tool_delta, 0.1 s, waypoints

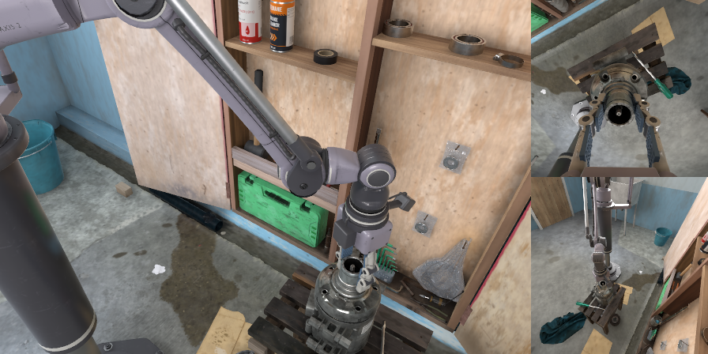R 155 561 430, 2 100 2, 47 1 -88, 42. Camera 1197, 0 63 78, 100 0 0

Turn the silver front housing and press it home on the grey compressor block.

R500500512500500500490
